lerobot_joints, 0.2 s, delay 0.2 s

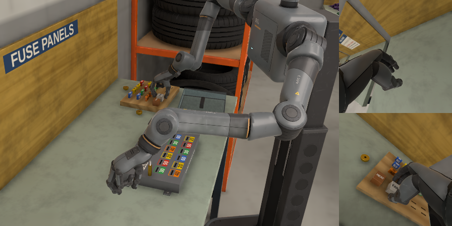R joints 50 91 -111 116 -3 -44 130, 433 -401 54, 0 0 -100, 88 -47 0, 39, tips 17 19 123, 26 75 125, 6 74 124, -13 40 67. L joints 27 52 -23 81 40 -58 29, 667 436 168, -1 1 -100, -98 -17 1, 30, tips 17 -24 124, 26 -70 125, 6 -70 124, -13 -40 67. Torso joints 802. Base. Camera 740 1327 872, -18 -87 -46, -98 18 5
{"right_j1.pos": 50.0, "right_j2.pos": 91.1, "right_j3.pos": -110.9, "right_j4.pos": 116.2, "right_j5.pos": -2.6, "right_j6.pos": -43.5, "right_j7.pos": 130.0, "right_grip.pos": 41, "right_thumb_x.pos": 17.0, "right_thumb_y.pos": 18.7, "right_thumb_z.pos": 123.4, "right_index_x.pos": 26.1, "right_index_y.pos": 74.7, "right_index_z.pos": 124.5, "right_middle_x.pos": 5.6, "right_middle_y.pos": 74.5, "right_middle_z.pos": 124.4, "right_ring_x.pos": -13.1, "right_ring_y.pos": 40.0, "right_ring_z.pos": 66.6, "left_j1.pos": 26.6, "left_j2.pos": 52.3, "left_j3.pos": -23.5, "left_j4.pos": 80.5, "left_j5.pos": 40.1, "left_j6.pos": -58.1, "left_j7.pos": 28.6, "left_grip.pos": 31, "left_thumb_x.pos": 16.9, "left_thumb_y.pos": -23.5, "left_thumb_z.pos": 123.6, "left_index_x.pos": 25.7, "left_index_y.pos": -70.4, "left_index_z.pos": 124.7, "left_middle_x.pos": 5.6, "left_middle_y.pos": -70.1, "left_middle_z.pos": 124.2, "left_ring_x.pos": -13.1, "left_ring_y.pos": -40.3, "left_ring_z.pos": 66.6, "t1.pos": 801.9, "forward.pos": 0.0, "left.pos": 0.0, "turn_left.pos": 0.0}

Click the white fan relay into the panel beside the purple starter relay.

{"right_j1.pos": 49.5, "right_j2.pos": 90.5, "right_j3.pos": -110.7, "right_j4.pos": 115.4, "right_j5.pos": -3.1, "right_j6.pos": -43.4, "right_j7.pos": 130.5, "right_grip.pos": 28, "right_thumb_x.pos": 17.0, "right_thumb_y.pos": 24.4, "right_thumb_z.pos": 123.4, "right_index_x.pos": 25.9, "right_index_y.pos": 67.7, "right_index_z.pos": 124.5, "right_middle_x.pos": 5.6, "right_middle_y.pos": 66.4, "right_middle_z.pos": 124.4, "right_ring_x.pos": -13.2, "right_ring_y.pos": 40.0, "right_ring_z.pos": 66.7, "left_j1.pos": 26.6, "left_j2.pos": 52.3, "left_j3.pos": -23.5, "left_j4.pos": 80.5, "left_j5.pos": 40.1, "left_j6.pos": -58.1, "left_j7.pos": 28.6, "left_grip.pos": 32, "left_thumb_x.pos": 17.0, "left_thumb_y.pos": -23.2, "left_thumb_z.pos": 123.6, "left_index_x.pos": 25.4, "left_index_y.pos": -70.6, "left_index_z.pos": 124.8, "left_middle_x.pos": 5.6, "left_middle_y.pos": -70.3, "left_middle_z.pos": 124.3, "left_ring_x.pos": -13.1, "left_ring_y.pos": -40.3, "left_ring_z.pos": 66.7, "t1.pos": 801.9, "forward.pos": 0.0, "left.pos": 0.0, "turn_left.pos": 0.0}
